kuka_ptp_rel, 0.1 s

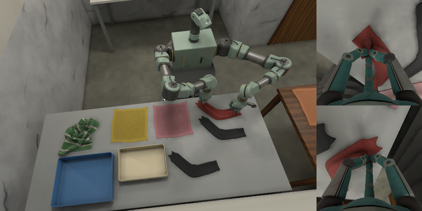R joints 104 1 -104 120 -109 85 109, 312 56 846, 0 0 -100, -95 31 0, 1, tips 0 -8 147, 7 5 148, -8 5 147. L joints 97 56 -100 124 -121 102 34, 405 260 845, -1 0 -100, 100 -2 -1, 2, tips 0 6 147, 8 -6 147, -8 -6 147. Torso joints 263. Base. Camera 956 -269 2029, -48 0 -88, 9 99 -5

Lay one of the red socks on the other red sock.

R: PTP_REL {A1 -0.47, A2 -0.19, A3 -0.41, A4 0.17, A5 -0.63, A6 -0.23, A7 0.58}
R: GRIP(25.1)
L: PTP_REL {A1 -0.74, A2 0.07, A3 -0.17, A4 0.16, A5 -0.57, A6 -0.54, A7 0.41}
L: GRIP(23.1)
